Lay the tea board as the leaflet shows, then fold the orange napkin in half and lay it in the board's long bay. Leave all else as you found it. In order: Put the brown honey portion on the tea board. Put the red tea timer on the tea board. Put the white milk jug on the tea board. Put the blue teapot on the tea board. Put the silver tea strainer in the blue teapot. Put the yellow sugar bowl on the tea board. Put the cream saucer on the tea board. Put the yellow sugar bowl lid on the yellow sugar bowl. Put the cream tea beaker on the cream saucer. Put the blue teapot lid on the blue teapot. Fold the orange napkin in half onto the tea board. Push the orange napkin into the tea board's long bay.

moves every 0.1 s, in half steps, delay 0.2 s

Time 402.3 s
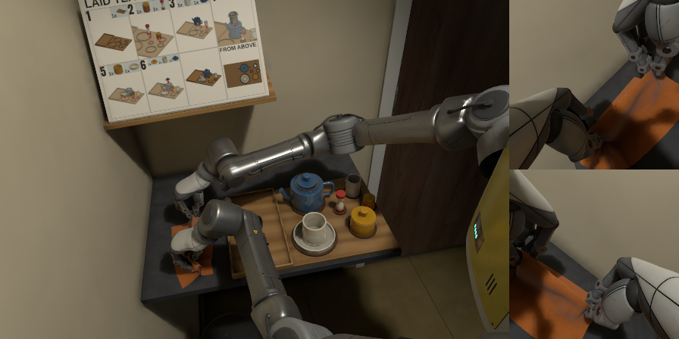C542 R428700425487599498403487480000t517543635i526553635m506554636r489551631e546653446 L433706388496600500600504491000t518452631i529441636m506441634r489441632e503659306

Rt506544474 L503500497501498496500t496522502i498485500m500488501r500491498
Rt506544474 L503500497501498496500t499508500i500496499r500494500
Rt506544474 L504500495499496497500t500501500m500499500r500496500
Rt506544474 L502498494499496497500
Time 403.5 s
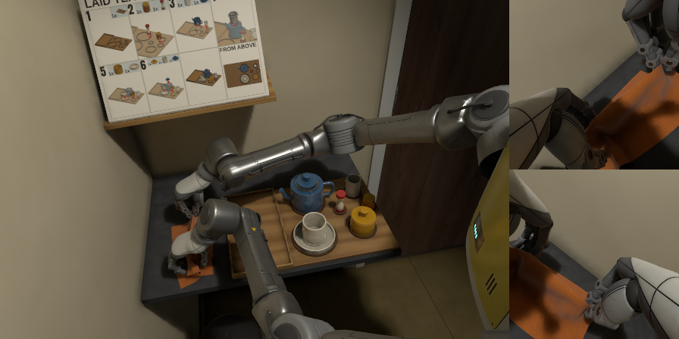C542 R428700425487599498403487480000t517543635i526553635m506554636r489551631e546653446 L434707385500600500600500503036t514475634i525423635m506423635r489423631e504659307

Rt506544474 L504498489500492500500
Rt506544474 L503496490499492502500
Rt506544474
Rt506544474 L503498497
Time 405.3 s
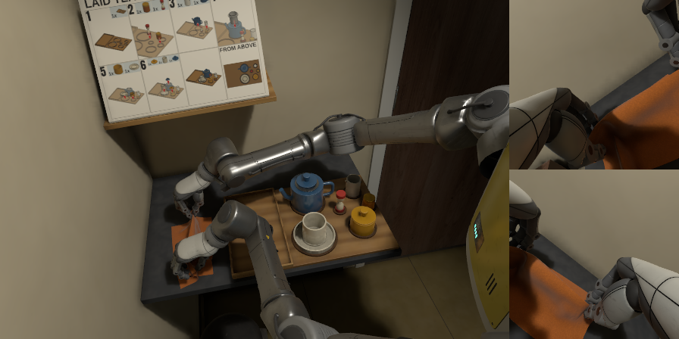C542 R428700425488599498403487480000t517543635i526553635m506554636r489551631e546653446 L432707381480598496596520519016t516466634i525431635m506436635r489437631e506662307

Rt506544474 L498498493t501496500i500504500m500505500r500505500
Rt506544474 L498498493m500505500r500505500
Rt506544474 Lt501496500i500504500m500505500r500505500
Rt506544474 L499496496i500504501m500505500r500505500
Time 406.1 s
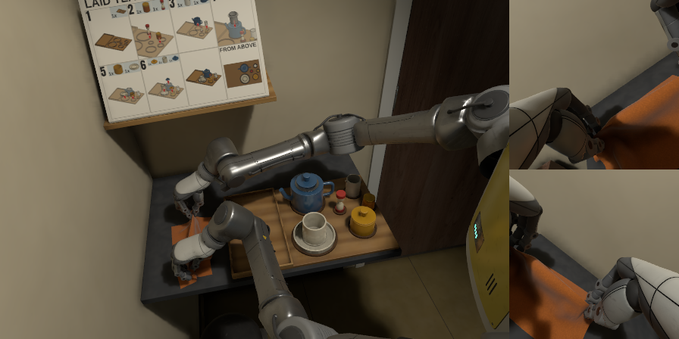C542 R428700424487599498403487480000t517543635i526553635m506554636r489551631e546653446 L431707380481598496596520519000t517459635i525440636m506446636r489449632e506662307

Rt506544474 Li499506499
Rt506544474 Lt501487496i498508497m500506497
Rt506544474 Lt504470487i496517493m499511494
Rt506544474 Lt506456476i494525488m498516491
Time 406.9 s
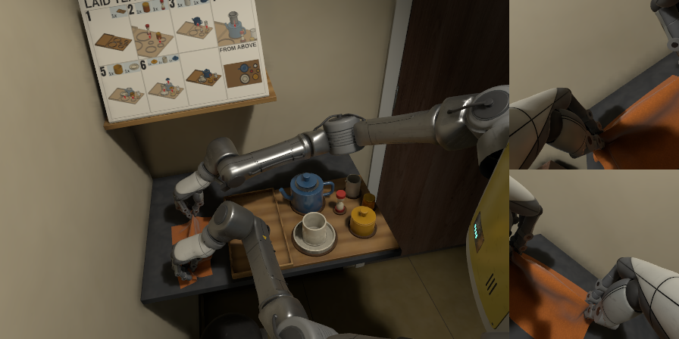C542 R428700424487599498403487480000t517543635i526553635m506554636r489551631e546653446 L431707380481598496596520519000t517457635i526445636m508445637r489449631e506662307

Rt506544474 Lt507454473
R503492499499500504500t506544474 L505486497499502502500t507454473
R504482499499500508500t506544474 L511470497498504506500t507454473
R510470503498500514500t506544474 L517452499499506510500t507454473
R513456506496500520500t506544474 L518440502498508514500t507454473
R513450511494502523500t506544474 L520434504497506516500t507454473
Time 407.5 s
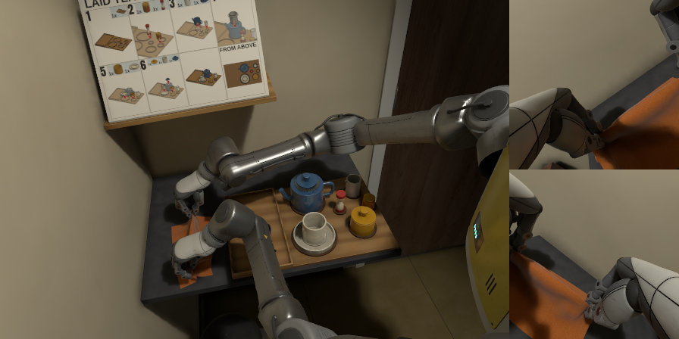C542 R428698425484599497403483480000t517543635i526553635m506554636r489551631e549654448 L432703380478597496596523517000t517457635i526445636m508445637r489449631e505662304

R513446511494504525500t506544474 L521434507498504520500t507454473e489486494
R513450511497504522500t506544475 L519442506498504518500t507454473
R512458508498502518500t506544475 L516452503498504514500t507454473
R507472504498502512500t506543474 L510468501499502510500t507454473
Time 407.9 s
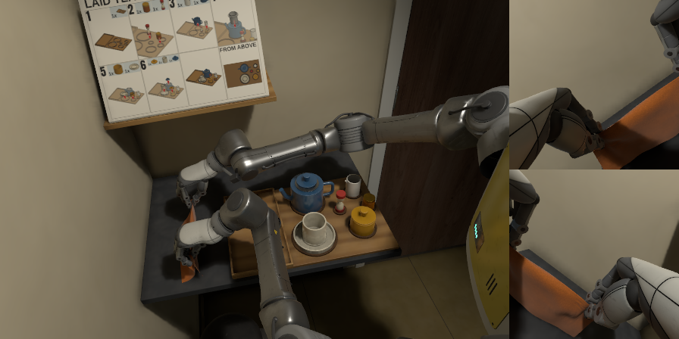C542 R430687427467594494407466483000t517544635i526553635m506554636r489551631e557658453 L436689382465593496593536512000t517457635i526446636m508445637r489449631e503661302

R504488501498500506500t506543474 L504486499t507454473
Rt506543474 Lt507454473
R501498498500500500500t506543474 Lt507454473
Rt506543474 Lt507454473
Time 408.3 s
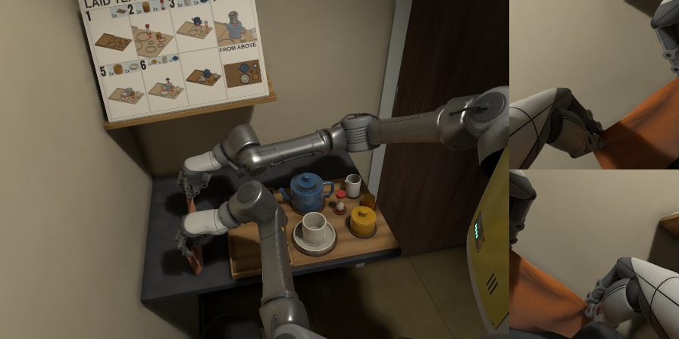C542 R431682428460591493410459484000t517544635i526553635m506554636r489551631e559659454 L437683383459591496591541511000t517457635i526446636m508445637r489449631e503660302

Rt506543475 Lt507454473
R503498499t506543475 Lt507454473
Rt506543474 Lt507454473
Rt506543474 Lt507454473
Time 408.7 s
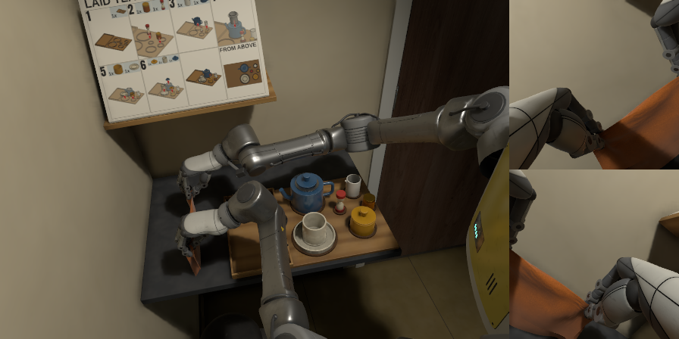C542 R431682428460591493410459484000t517544635i526553635m506554636r489551631e559659454 L437683383459591496591541511000t517457635i526446636m508445637r489449631e503660302

Rt506543474 Lt507454473
Rt506543474 Lt507454473
Rt506543474 Lt507454473
Rt506543475 Lt507454473
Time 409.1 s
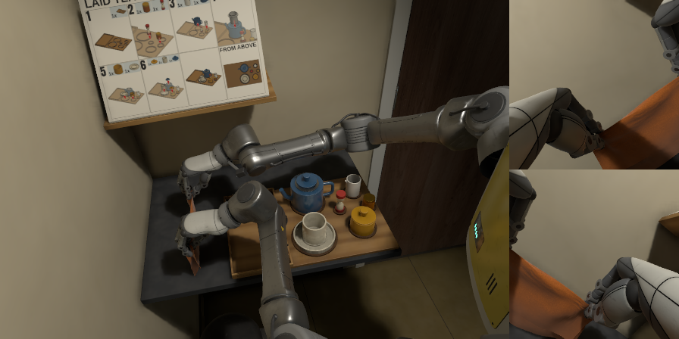C542 R431683428460591493410459484000t517544634i526553635m506554636r489551631e559659454 L437683383459591496591541511000t517457635i526446636m508445637r489449631e503660302

Rt506543475 Lt507454473
Rt506543474 Lt507454473
Rt506543474 Lt507454473
Rt506543474 Lt507454473
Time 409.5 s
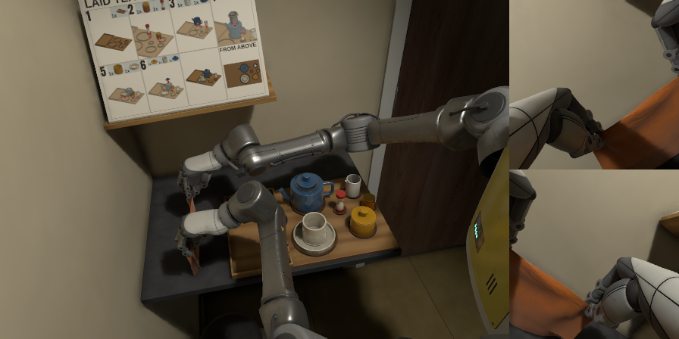C542 R431683428460591493410459484000t517544635i526553635m506554636r489551631e559659454 L437683383459591496591541511000t517457635i526446636m508445637r489449631e503660302

Rt506543474 Lt507454473
Rt506543475 Lt507454473
Rt506543475 Lt507454473
Rt506543474 Lt507454473
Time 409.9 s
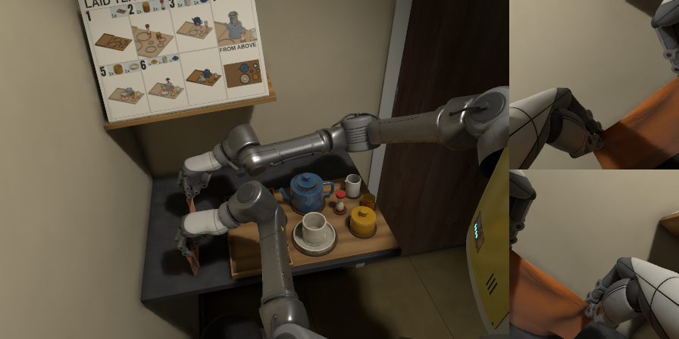C542 R431683428460591493410459484000t517544634i526553635m506554636r489551631e559659454 L437683383459591496591541511000t517457635i526446636m508445637r489449631e503660302

Rt506543474 Lt507454473
R505498497t506543474 L505500497t507454473
R516506501501500498500t506543474 L513508498501500498500t507454473
R530514505501500496500t506543475 L525520502499500496500t507454473
R544524508502500494500t506543475 L538530506500500494500t507454473
R553530511500500494500t506543474 L548538509500500494500t507454473
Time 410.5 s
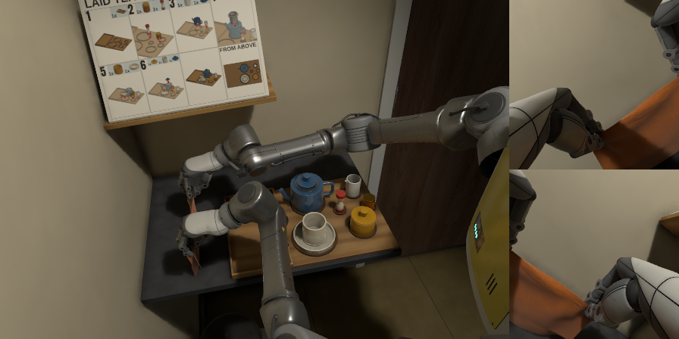C542 R433684429461592493410460484000t517544634i526553635m506554636r489551631e562660455 L439685383460592496591540511000t517457635i526446636m508445637r489449631e504662303

R557532512501500492500t506543474 L551538510502500494500t507454473
R558528510502500492500t506543474 L551532510502500492500t507454473e518518508
R560526511502500492500t506543474 L554528509501500490500t507454473
R560526511501500490500t506543474 L556524510501502490500t507454473
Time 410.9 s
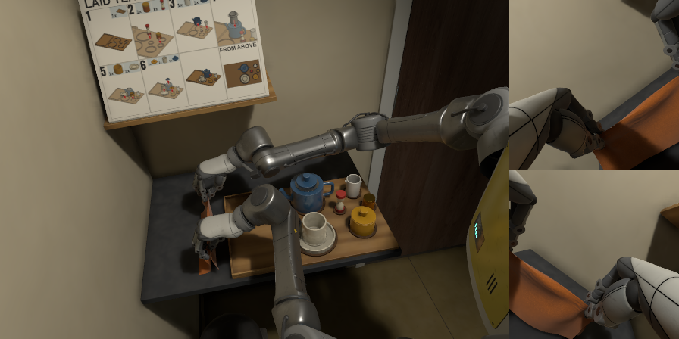C542 R444691432465594494408465484000t517544634i526553635m506554636r489551631e571663459 L449693386465594496593535511000t517457635i526446636m508445637r489449631e508667304

R560526511502498486500t506543474 L556524510502500488500t507454473
R560528511503498484500t506543474 L554522509501500485500t507454473
R558530510502500480500t506543475 L554522509501500484500t507454473
R556530510503500478500t506543475 L554522509501500484500t507454473e519512513
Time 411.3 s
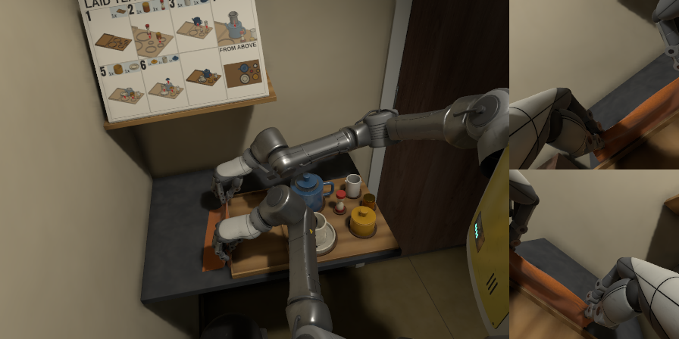C542 R457697434473596496405473483000t517544634i526553635m506554636r489551631e580662464 L461699389473596497596527511000t517457635i526445636m508445637r489449631e514671306

R556530508504500480500t506543474 L554522507501500484500t507454473e518512510
R554528507504500480500t506543474e517480518 L553520507502500482500t507454473e512506508
R545522504503500484500t506543474 L541516503503500484500t507454473e503500505
R530512504501500490500t506543474 L529510501502500488500t507454473e497496503
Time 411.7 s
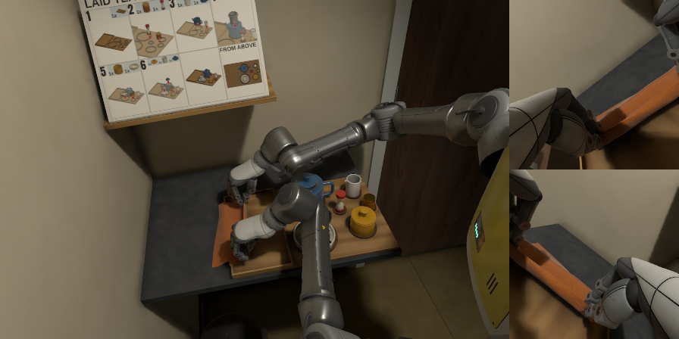C542 R469704437487599498402487483000t517544634i526553635m506554636r489551631e586659468 L473705391485599498598515511000t517457635i526445636m508445637r489449631e518674308

R515506501500500494500t506543474 L515504499t507454473e497496503
R504500499t506543474 Lt507454473
Rt506543474 Lt507454473
Rt506543474 Lt507454473
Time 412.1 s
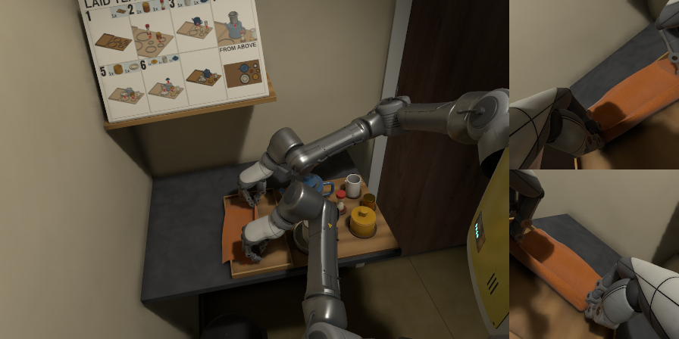C542 R475707438494600499402494483000t518544634i526553635m506554636r489551631e587657469 L479707392492600499599508511000t517456635i526445636m508445637r489449631e517674308

Rt506543474 Lt507454473
Rt506543474 Lt507454473
Rt506543474 Lt507454473
Rt506543474 Lt507454473
Rt506542475 Lt507455473
R501496498501498498500t504533483i494483491m499491494r500504500 L501498498501500498500t504465482i494518491m498511493r500496500
R499496497501498496500t500509495i498501498m500505498r500509500 L499496497501502496500t501489494i498499499m499496497r500491500
R497494497502498494500t498489500i499513500m501513499r500521502 L497494497502504492500t498510499i499486501m499488498r500479502
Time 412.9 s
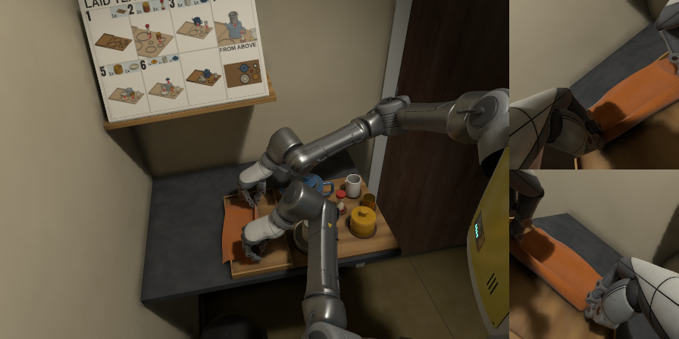C542 R475707438495600499402495482000t518545634i527554635m505555636r489553631e587657469 L478707392493600499599507511000t517456635i526445636m507444637r489447631e517674308

R497494497502498492500t497484500i500516500m501515500r500515500 L497494497501502490500t498515499i498485499m500485499r500484501
R497494497503498490500t497482501i498516500m501514501r500510499 L496494499501502490500t497519501i499486498m500487500r500491499
R497494497501498490500t499492500i499508500m500506500 L497496501501504490500t499509501i500494499m500495500r500498498
R497496497501498490500t500499500i499501500m500501500r500501500 L495498503501504490500t500501500i500499500r500499499
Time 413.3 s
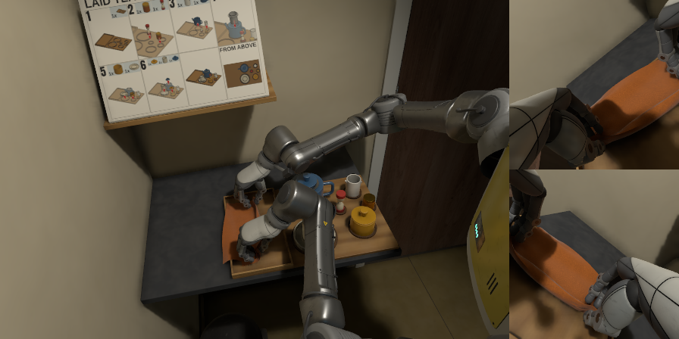C542 R474706438500600500402500481022t515532634i526570635m507570635r489570631e583655469 L478706392499600500600501509022t516468634i525430635m507430635r489430632e517673308

R495498496503498490500 L495498503501504490500
R496502494502498492500 L495500503501502490500t500498500
R497502497501498492500 L495502503501502492500
R499502497501498492500 L497504501501502492500
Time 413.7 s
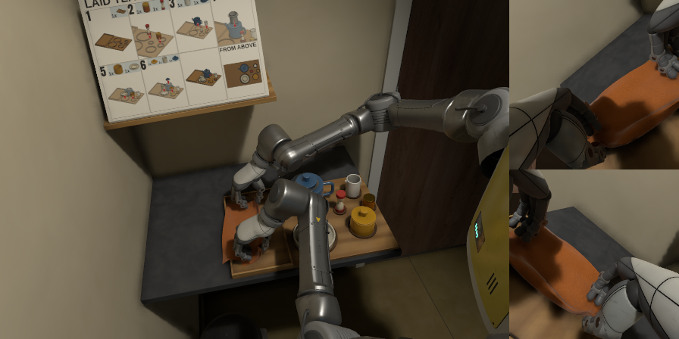C542 R473707438507600502402507480024t515530634i525571635m507571635r489571631e578653469 L477706393507600500599493507024t515469634i525429635m507429635r489429631e516672309

R497502497502498494500 L497504501502502494500
R499504496 L500504500
R501502496 L501502498
L503500499500500500500
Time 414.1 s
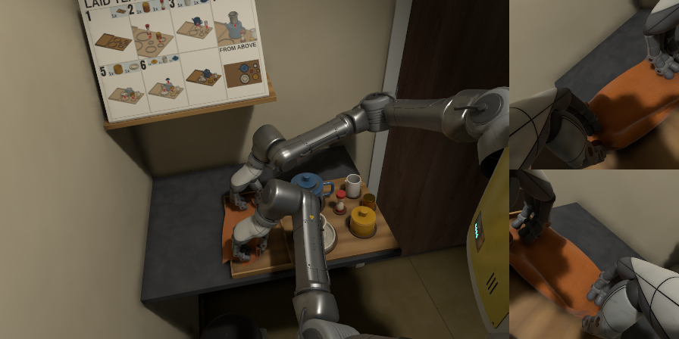C542 R472708438512599502403512479024t515530634i525571635m507571635r489571631e575652468 L476708394512599501599488506024t515469634i525429635m507429635r489429631e516672310

hold
hold
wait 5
L505498497
R505498497 L509498497
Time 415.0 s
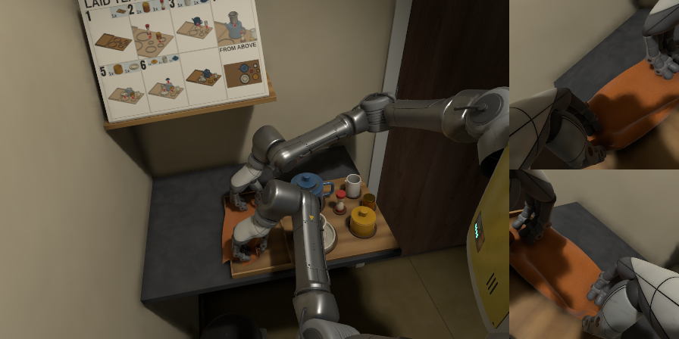C542 R472708437512599502403512479024t515530634i525571635m507571635r489571631e576652468 L476708394512599501599488506024t515469634i525429635m507429635r489429631e516672310

R507498498 L513498498
R509498499 L513498498
R509498499 L515498499
R511498499 L515498499
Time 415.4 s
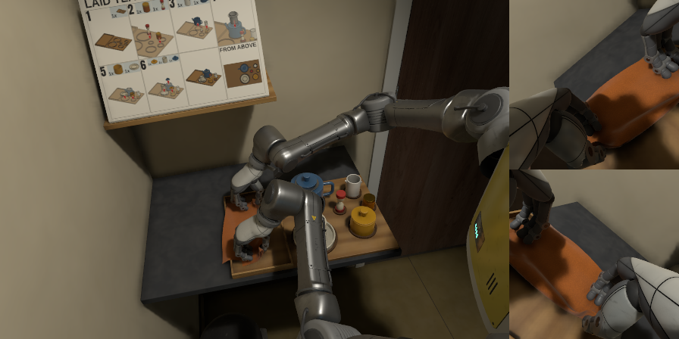C542 R474708438511599502403512479024t515530634i525571635m507571635r489571631e576652468 L478708394512599501599488506024t515469634i525429635m507429635r489429631e517672310

R509498499 L515498499e494494500
R509496499 L515498499e488490498
R507496498 L511498499e488490498
R507498498 L509498499e490490499
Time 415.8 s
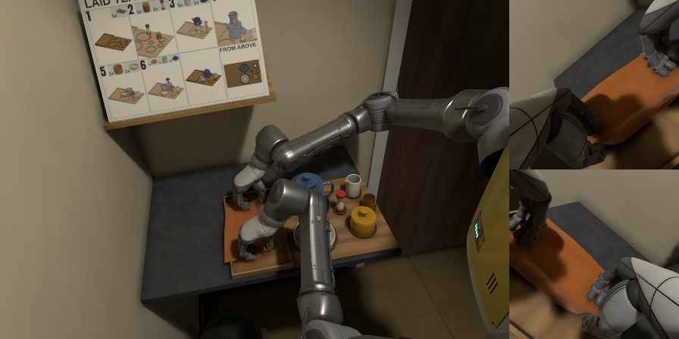C542 R475708438511599502403512479024t515530634i525571635m507571635r489571631e578652469 L481708395511599501599489505024t515469634i525429635m507429635r489429631e516672309

R504498499
L503498497
hold
hold
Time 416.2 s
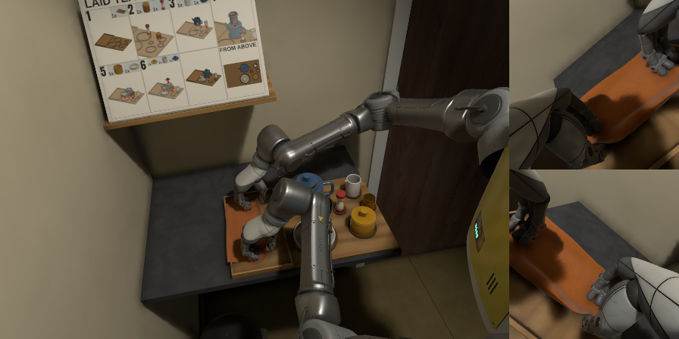C542 R476708438511599502403512479024t515530634i525571635m507571635r489571631e579652469 L482708395512599501599488506024t515469634i525429635m507429635r489429631e515671309

R505484497 L503482497
R508474501499500502500 L503466499500496500500e483478507
R510472501501500504500 L492468504500494500500e472462510
R508478501500500506500 L476478509500492500500e468454513
R508484501498500506500 L455486515499488502500e470450522
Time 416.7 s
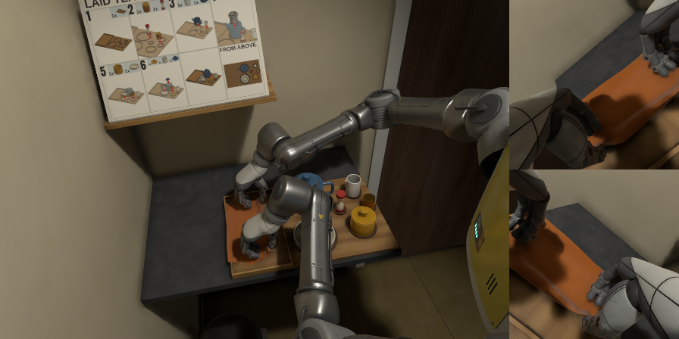C542 R477705438511599502403511479024t515530634i525571635m507571635r489571631e580650471 L482704395512599501599488507024t515469634i525429635m507429635r489429631e512667310

R508490501499500504500 L441492519499486502500e481454532
R506492500499502504500 L446504516501490503500
R503492499 L462514513501494503500
R503494499499500502500 L480522504501496503500
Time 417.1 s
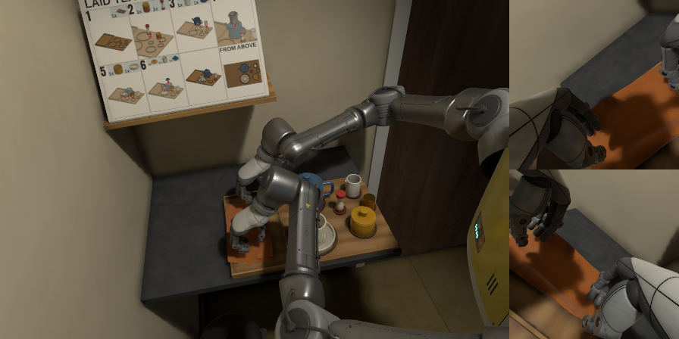C542 R478702439507600502403507479024t515530634i525571635m507571635r489571631e583650472 L472702399511599501598489516024t515469634i525429635m507429635r489429631e507659315

R501494498 L492524499e500494506
L498522499e493488502
L499514497e493488502
hold
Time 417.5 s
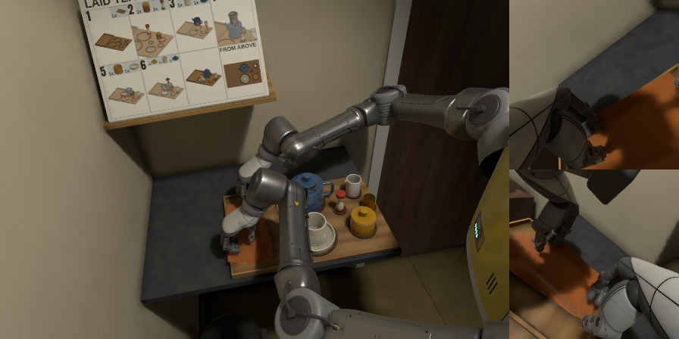C542 R478701439505600501402506479024t515530634i525571635m507571635r489571631e584650472 L467707400510600502598490518024t515469634i525429635m507429635r489429631e507657316

R503498499499500502500 Lm500499501
hold
hold
L505502497
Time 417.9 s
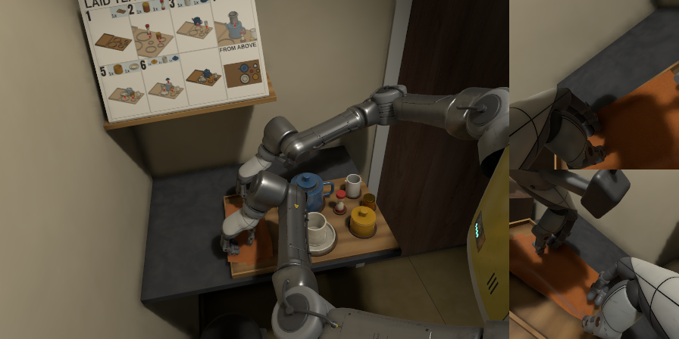C542 R478701439505600501402505479024t515530634i525571635m507571635r489571631e584650472 L467708401509600502598491518023t515469634i525429635m507430635r489429631e507656316

L509502497m500498501
L511502497
L513500498
L513498498
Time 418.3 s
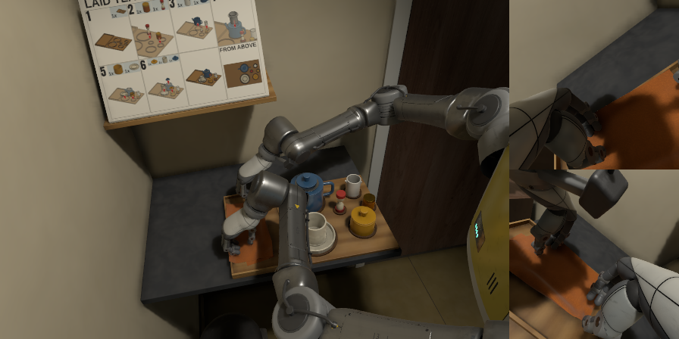C542 R478701439505600501402505479024t515530634i525571635m507571635r489571631e584650472 L468709401509600502598491518024t515469634i525429635m506430635r489429631e507657316

L513498498
L513498498
L511498497
hold
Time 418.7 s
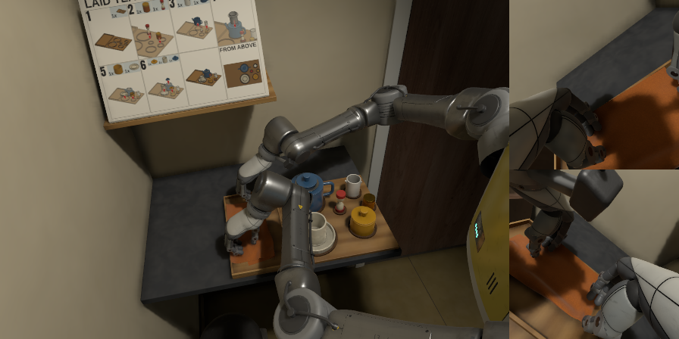C542 R478701439505600501402505479024t515530634i525571635m507571635r489571631e584650472 L470709401509600502598490518024t515469634i525429635m506429636r489429631e508658316

hold
hold
L507500498
L511500499
L515500499
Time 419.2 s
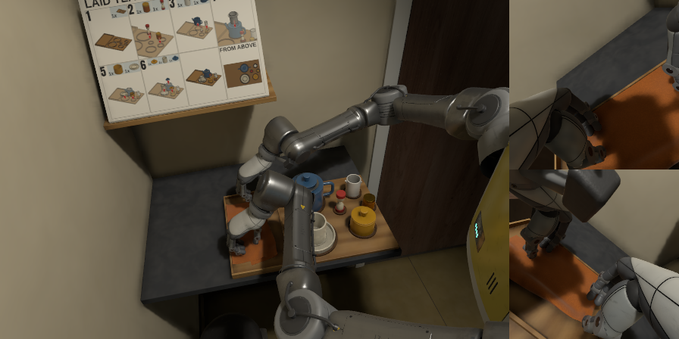C542 R478701439505600501402505479024t515530634i525571635m507571635r489571631e584650472 L471709401510600502598490518024t515469634i525429635m507429636r489429631e508658316

L517500499
L517500499
L515498499m500501500
L509486499
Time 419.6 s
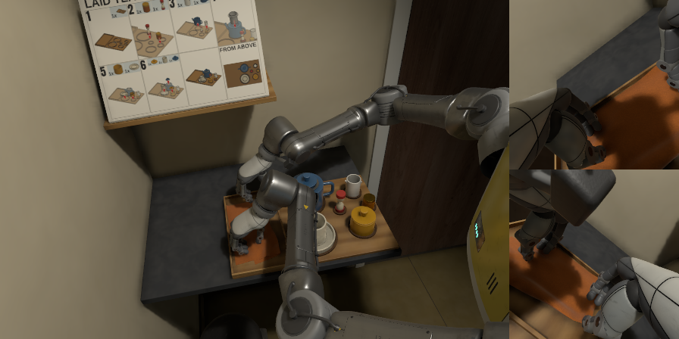C542 R478701439505600501402505479024t515530634i525571635m507571635r489571631e584650472 L474709401509600502598490518024t515469634i525429635m506429636r489429631e509659316

L501476496
L487478489501502498500
L476486484501504496500
L468494481501504496500
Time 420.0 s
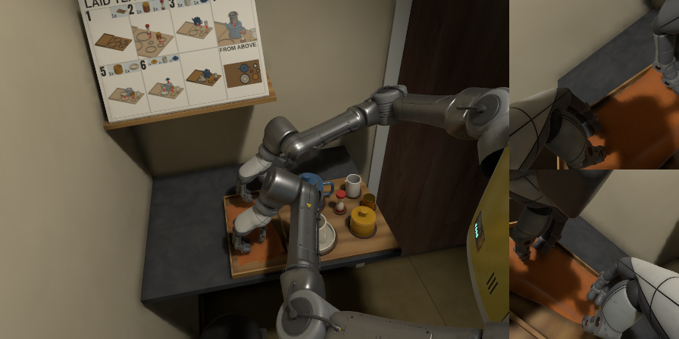C542 R478701439505600501402505479024t515530634i525571635m507571635r489571631e584650472 L475706401510600502598490518024t515469634i525429635m506430636r489429631e508659315

L472498483499504496500e484486491
L485498489
hold
hold
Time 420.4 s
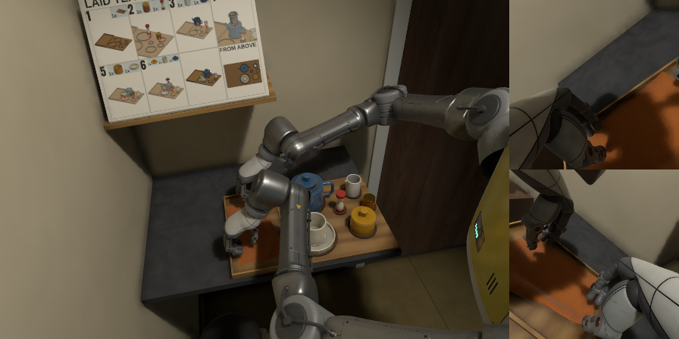C542 R478701439505600501402505479024t515530634i525571635m507571635r489571631e584650472 L469705398513599501598487515024t515469634i525429635m506430636r489429631e505657312

hold
L501508498
L501518498498500499500
L501518498
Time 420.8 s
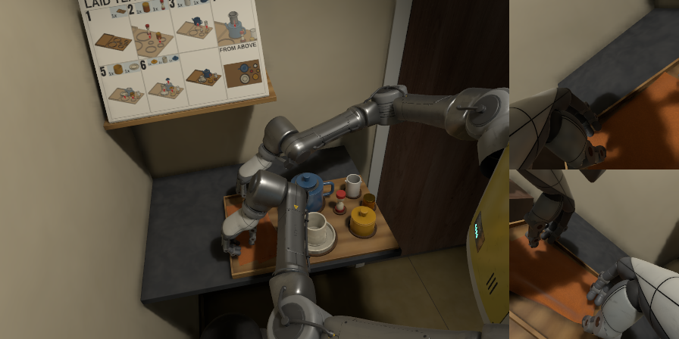C542 R478701439505600501402505479024t515530634i525571635m507571635r489571631e584650472 L469705398513599502598487515024t515469634i525429635m506430636r489429631e505657312

L501512498
L505506497499498502500
L512502495m500499500
L514502496500496500500
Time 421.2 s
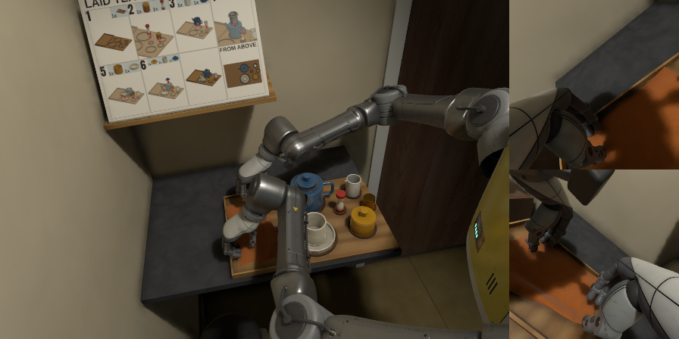C542 R478701439505600501402505479024t515530634i525571635m507571635r489571631e584650472 L468709398513599501598487515023t515469634i525430635m506430635r489429631e506658313

L516500497
L518500497499496497500
L518502497498494499500i501500501
L520502498500494500500
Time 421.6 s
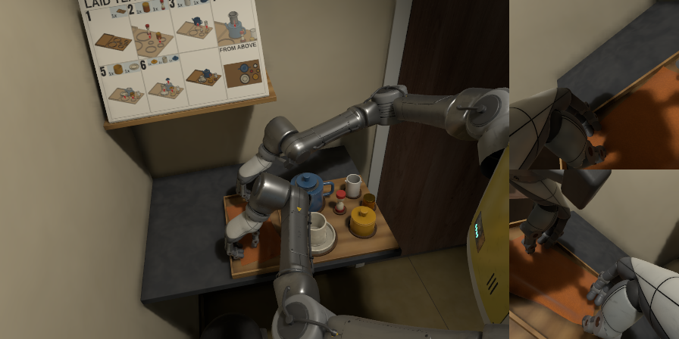C542 R478701439505600501402505479024t515530634i525571635m507571635r489571631e584650472 L471709398513599501598488518023t515469634i525430635m506430635r489429631e507659314

L520502498500494500500
L518502497i500499500
L518502497501496498500
L515502499501496498500
